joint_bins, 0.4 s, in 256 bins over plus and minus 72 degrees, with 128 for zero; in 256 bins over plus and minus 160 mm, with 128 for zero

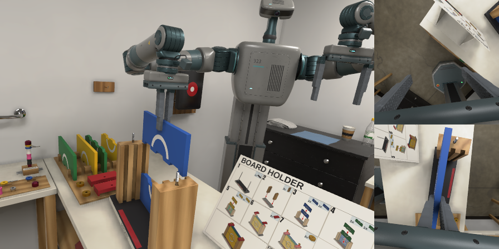R joints 75 59 -65 98 84 -103 2, 602 -419 363, 0 0 -100, 57 -82 0, 14. L joints 104 35 -83 116 -73 98 -97, 504 134 495, 0 0 -100, 0 -100 0, 128. Torso joints 889. Base. Camera 1304 -318 551, -97 -4 -24, -6 99 10

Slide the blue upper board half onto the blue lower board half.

126 128 128 128 127 130 128 0 128 128 128 128 128 128 128 255 128 128 128 128
